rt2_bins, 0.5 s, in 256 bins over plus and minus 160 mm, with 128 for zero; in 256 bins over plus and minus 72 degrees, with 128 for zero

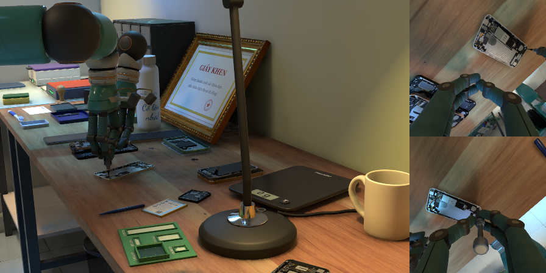R 500 -113 67, 0 -1 -100, -72 -70 1, 4, tips 0 -11 144, 12 11 146, -12 11 146. L 557 18 49, -28 -13 -95, -70 -65 29, 0, tips 0 5 145, 12 -3 147, -12 -5 146. Base. Camera 172 -1256 391, 43 87 -25, 90 -45 -2

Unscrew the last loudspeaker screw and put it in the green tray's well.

0 128 128 131 128 128 128 255 128 128 128 128 128 128 128 128 128 128 128 128 128 128 128 255 128 128 128 128 128 128 128 128 128 128 128 128
